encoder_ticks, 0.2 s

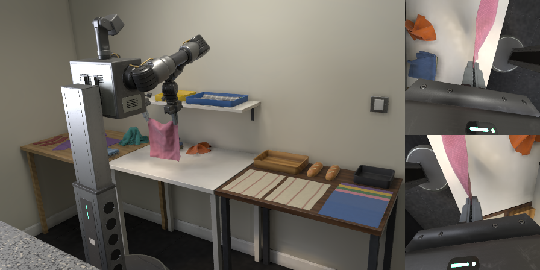R joints 110 8 -125 128 -54 -11 110, 410 -99 1113, 15 4 -99, 99 5 15, 2. L joints 97 31 -112 135 -56 -20 99, 399 128 1111, 15 -30 -94, -99 -5 -14, 2. Torso joints 941. Base. Camera -1066 -1552 1645, 73 62 -29, 63 -77 -6
3299,2134,624,3504,1435,1920,3304,2,3151,2399,770,3585,1411,1816,3179,2,941,0,0,2048

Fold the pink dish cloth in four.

3298,2132,625,3504,1434,1918,3306,0,3151,2399,770,3585,1411,1816,3179,0,941,0,0,2048
